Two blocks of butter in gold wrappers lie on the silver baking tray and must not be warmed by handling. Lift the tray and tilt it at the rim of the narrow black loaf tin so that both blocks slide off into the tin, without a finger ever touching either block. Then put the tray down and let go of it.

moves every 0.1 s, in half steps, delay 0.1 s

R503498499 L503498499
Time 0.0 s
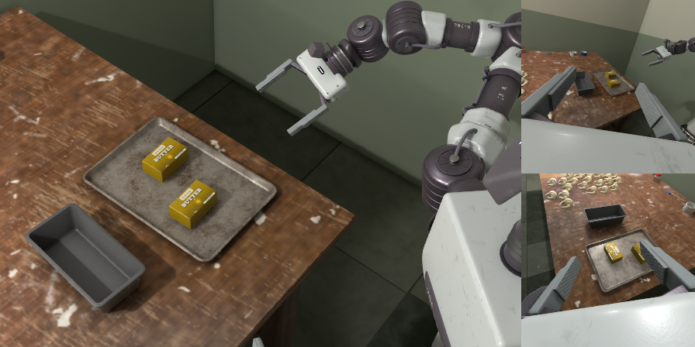C549 R516740498422550462444472578104e636703510 L494719356465507593594507534104e561748257

R503494499 L503494499
R503486499e497488501 L503486499e500488500
R503474499e499474502 L503474499e502476501
R503460499e499460502 L503462497e502462501
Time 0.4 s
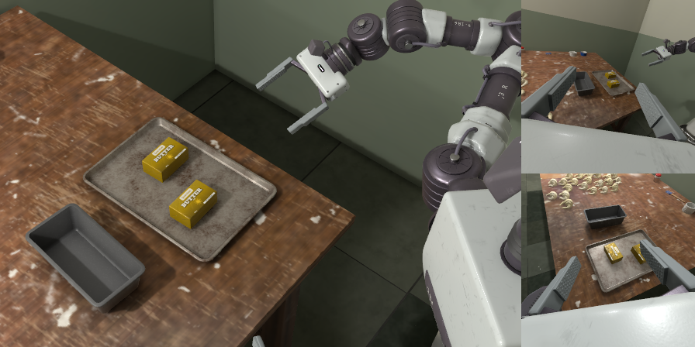C549 R516738498422550461444472578104e636702510 L494717356465507594594507534104e561747257

R503450499e498454499 L503452497e500454500
R503442499e498450499 L503444497e494450500
R503448499e500456500 L503448499e494454500
R503458499e500462500 L503458499e497460501
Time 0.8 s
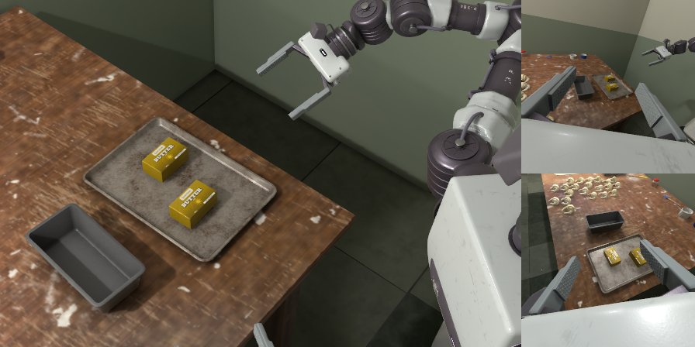C549 R516728498422550461444472578104e636693510 L494707356465507593594507534104e560737257

R503460499e499462502 L503460499e500462500
R503460499e499460502 L503460499e500462500
R503460499e499462502 L503460499e500462500
R503458499e499460502 L503460499e500460500
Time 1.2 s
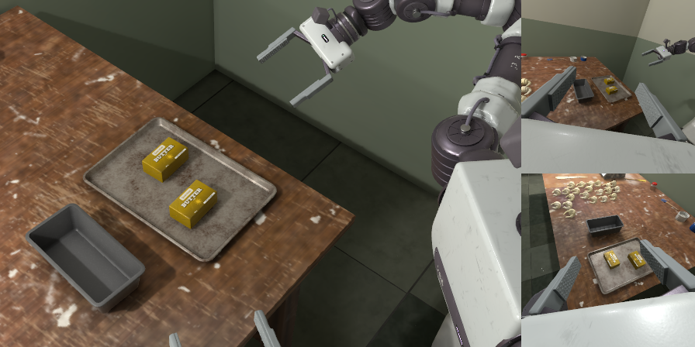C549 R516720498422550461444472578104e636685510 L494698356465507593594507534104e560729257

R503456499e499458502 L503458499e500460500
R503456497e497458501 L503456497e500458500
R503460497e499460502 L503458497e500460500
R503458499e497458501 L503458499e500460500
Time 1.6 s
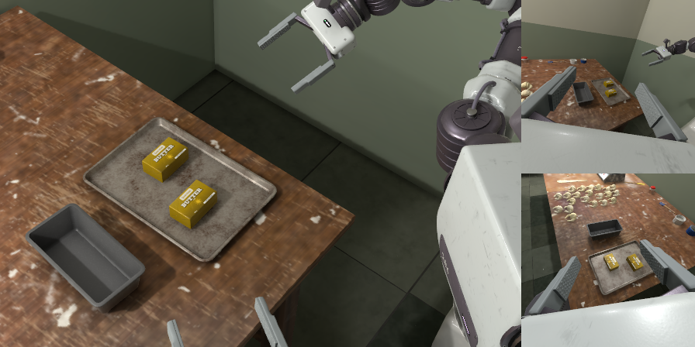C549 R516711498422550461444472578104e636676510 L494690356465507593594507534104e560720257

R503458499e497458501 L503460499e500460500
R503456499e497458501 L503458499e500460500
R503458499e499460502 L503458497e500460500
R503466499e499464502 L503464497e502464501
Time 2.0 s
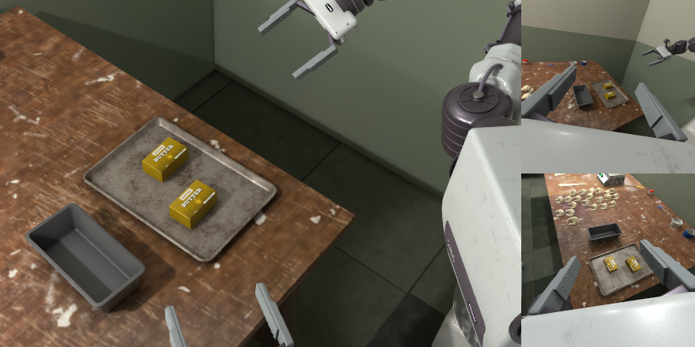C549 R516702498422550461444472578104e636667510 L494681356465507593594507534104e560711257

R503476499e499470502 L503476499e504472501
hold
hold
hold
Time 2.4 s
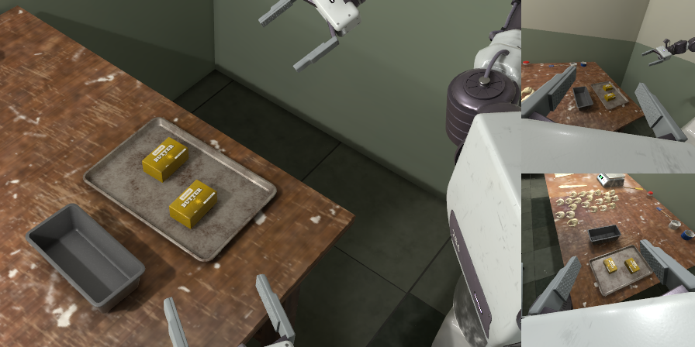C549 R516699498422550462444472578104e636661510 L494677356465507593594507534104e561706257

hold
hold
R500504494496506500500
R497514490490514498500
R490528488484524496500
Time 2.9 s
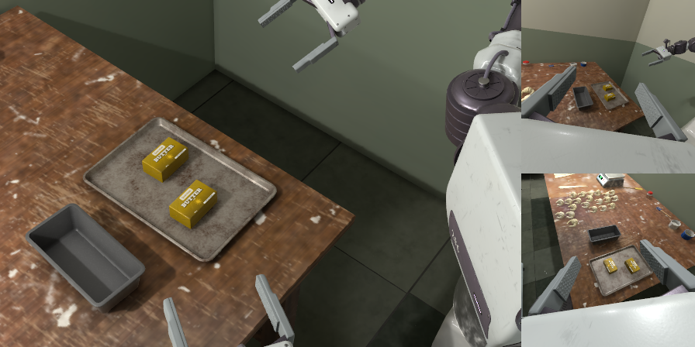C549 R516699498422549462445473579104e636662510 L494677356465507593594507534104e561706257

R484540486476532495500
R480552480470540495500
R477560477466548494500
R477566477462552493500
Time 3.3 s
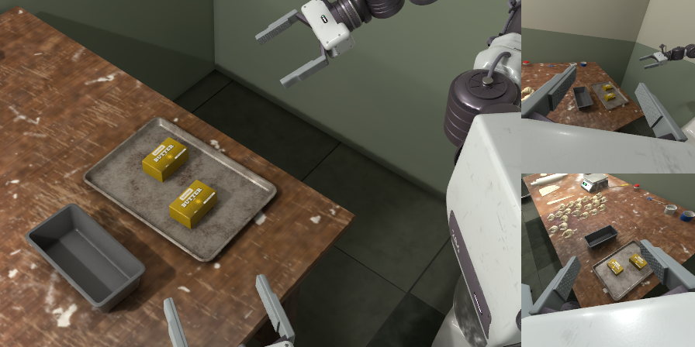C549 R512708495416546472463489592104e636668511 L494677356465507593594507534104e561706257

R477566477462552493500
R479568477464552493500
R480568478464550493500
R480570480462550493500
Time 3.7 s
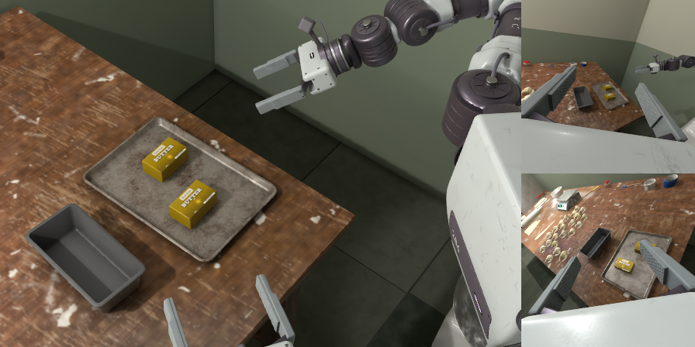C549 R507722490411546493500516599104e629675515 L494677356465507593594507534104e561706257

R480568480462552493500
R480570478464552493500e392540526
R482568479467548492460e384538519
R489554483473538492460e400520512
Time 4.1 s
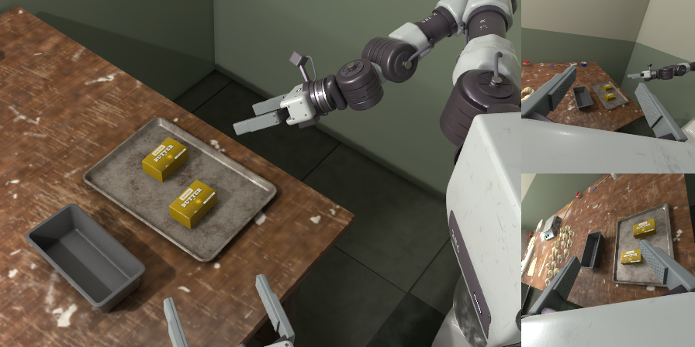C549 R502737486415551512536542583104e611683520 L494677356465507593594507534104e561706257

R495534490482526496460e401486508
R499526491488520498460e379466505 L507498498
R499528491489518496460e362472494
R496528488484520496460e357498484
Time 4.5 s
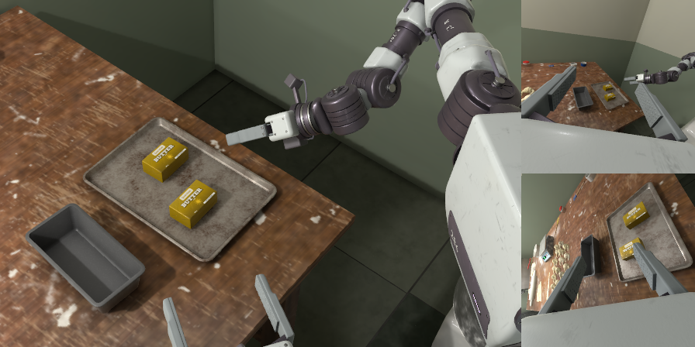C549 R499746484420556522554551566076e590682523 L494677356465507593594507534104e561706257

R493524491486520497460e376522473
R493530491486522497460e414546473 Le499502502
R493530489485522499465
R495528490485522499500
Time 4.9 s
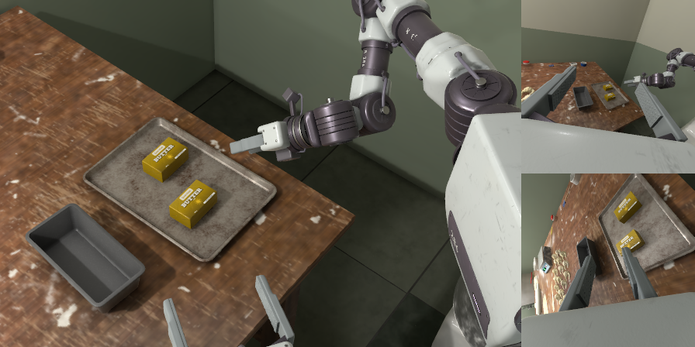C549 R498752481426561526565556552040e566686519 L493678356465507593594507534104e561706257

R495526490485522499500
R494530487484524498500e474552478 Le499500502
R493536485482528498500e472566473
R495540483481528495500e472570466
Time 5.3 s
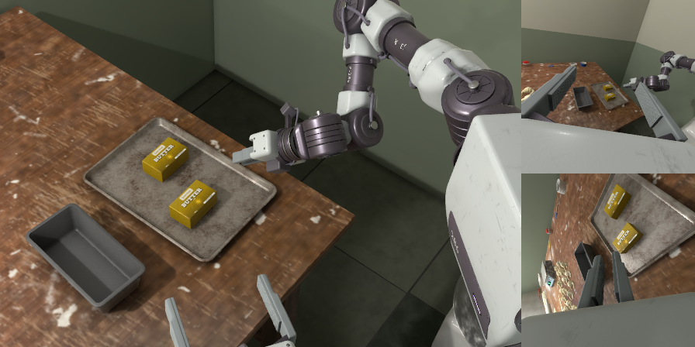C549 R496759479431565531572561533014e559693515 L494677356465507593594507534104e561706257

R491538479480528497500e485574467
R492544480478530496500e506588466
R492544482478532496500e516592463
R492546480476536495500e516594457
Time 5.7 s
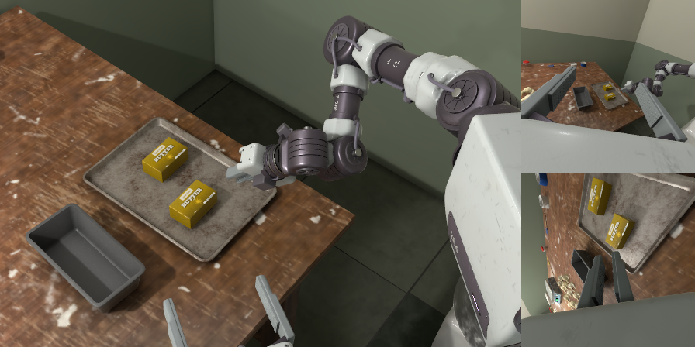C549 R494768475440573534579561508014e556709509 L494677356465507593594507534104e561705257

R488554474470542495500e518602440
R485564471466546494500e518612423
R487560472468544495500e515600418
R487550476474538497500e512578426
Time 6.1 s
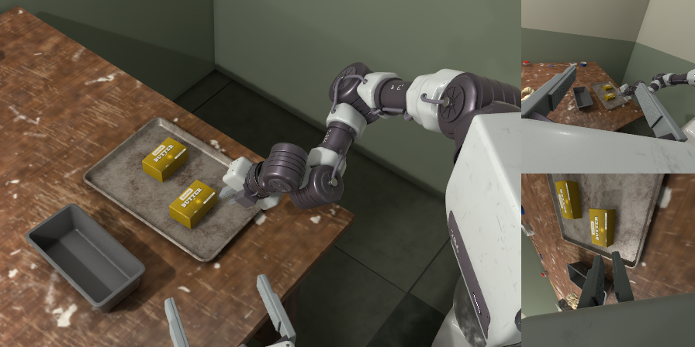C549 R491780470454582533578555472014e560730497 L494677356465507593594507534104e561705257

R492534482482528498500e507554441
R497522490488518498500
R500508496
hold
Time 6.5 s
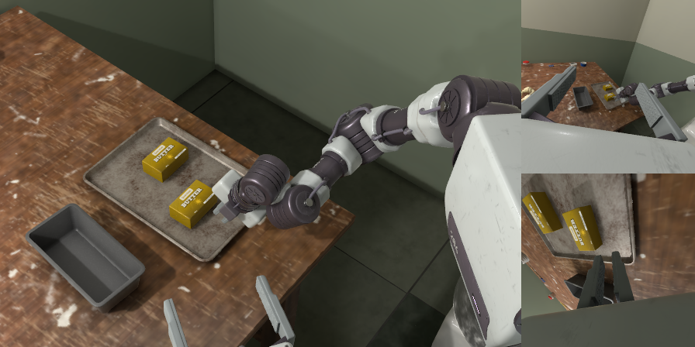C549 R489789466463588529571547448014e562742485 L494677356465507594594507534104e561705257

hold
hold
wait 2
R504496500
hold
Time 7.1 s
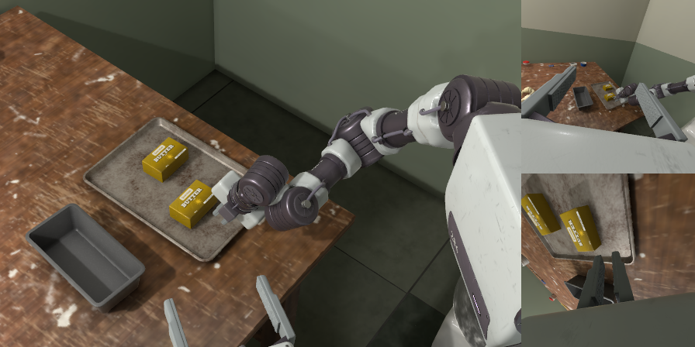C549 R489789466463588529571547447014e562743484 L494677356465507593594507534104e561705257

hold
R499500502
R492520505499500502500
R483544506e543584382
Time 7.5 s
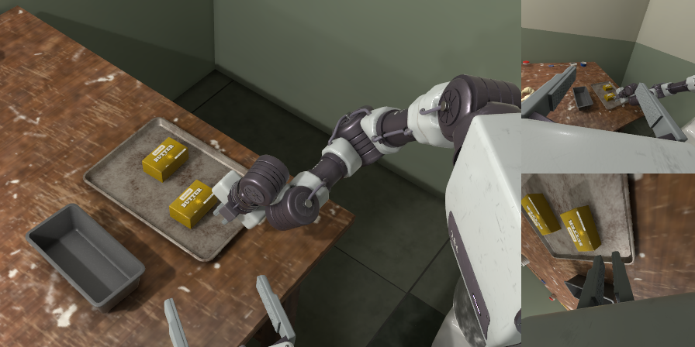C549 R489789466463588529571547447014e562743484 L494677356465507593594507534104e561705257

R486556510e556598329
R493558514e551576321
R494558515e536546345
R496554511502502501500e521522386
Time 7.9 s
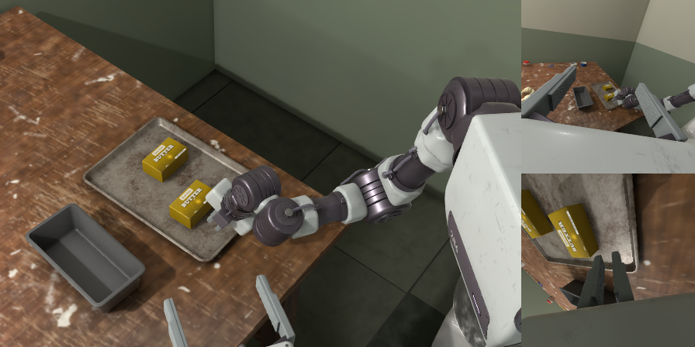C549 R486800468463589527571546446014e572759455 L494677356465507593594507534104e561705257

R500546506e513508419
R511530498
R524512487501498503500
R542498477502496505500
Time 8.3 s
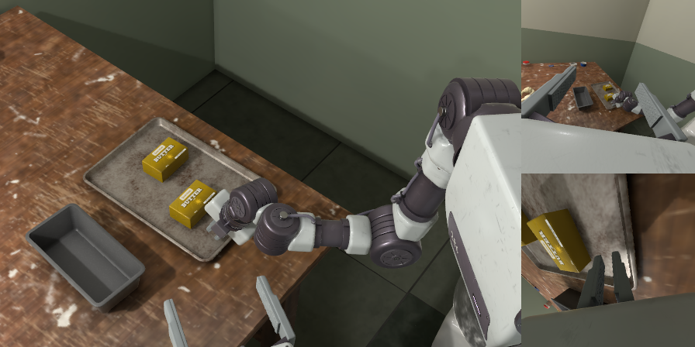C549 R486809469463589528570546446014e576763437 L494677356465507594594507534104e561705257

R561496467504492506500
R578498461505488508500
R586498463507484511500
R590498465507484511500
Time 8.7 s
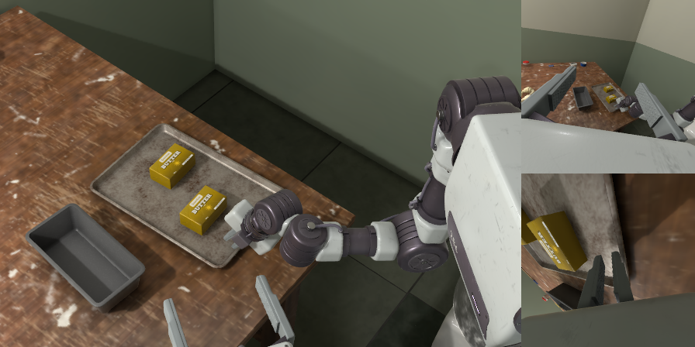C549 R497809463458586529571551452013e591764436 L494677356465507594594507534104e561705257

R590500469505484510500e629478479
R589500471505484510500e632468495
R593500474505482510500e632456512
R594500477504482512500e628446528
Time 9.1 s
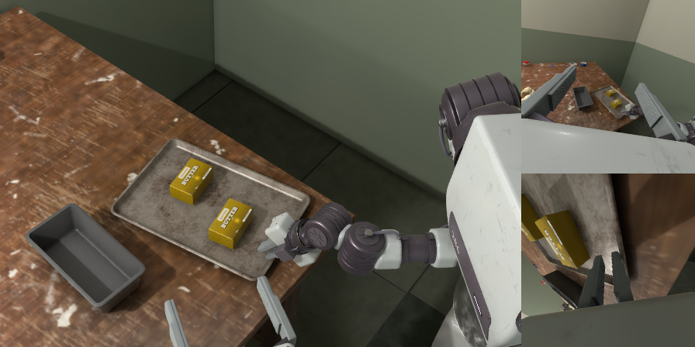C549 R515808456448581527572559463014e618760432 L494677355465507594594507534104e561705257

R594500481504482512500
R596500482504482512500
R595502484504484512500
R596502488504482512500
